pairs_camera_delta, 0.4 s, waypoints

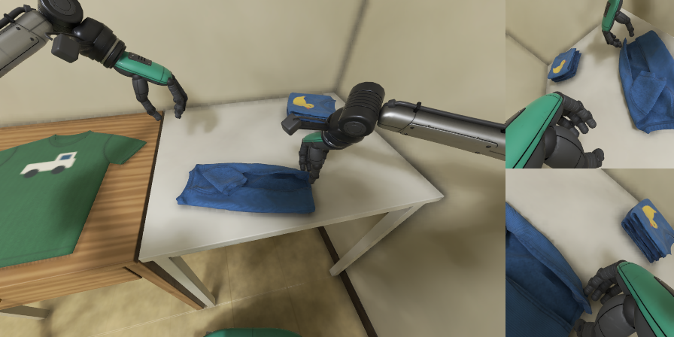R 142 10 487, 1 81 58, -8 -58 81, 36, tips 15 22 124, 21 74 125, 4 72 125, -13 73 121, -28 74 109. L -207 -133 466, 1 68 73, -95 23 -21, 30, tips 15 -25 124, 21 -70 125, 4 -69 125, -13 -70 121, -27 -72 109. Base. Head 0 34. Camera 407, 0 -68 -74

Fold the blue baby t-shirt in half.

R: position x=+0 y=-8 z=-8 rotation rx=+1.4 ry=-1.4 rz=-1.5 grip=+1 thumb thumb_x=+0 thumb_y=+0 thumb_z=+0 index index_x=+0 index_y=-1 index_z=+0 middle middle_x=+0 middle_y=+0 middle_z=+0 ring ring_x=+0 ring_y=+0 ring_z=+0 little little_x=+0 little_y=+0 little_z=+0 | L: position x=+0 y=+0 z=+0 rotation rx=-0.2 ry=+0.0 rz=+0.7 grip=-1 thumb thumb_x=+0 thumb_y=+0 thumb_z=+0 index index_x=+0 index_y=+1 index_z=+0 middle middle_x=+0 middle_y=+0 middle_z=+0 ring ring_x=+0 ring_y=+0 ring_z=+0 little little_x=+0 little_y=+0 little_z=+0 | base forward=+0 left=+0 turn_left=+0.0
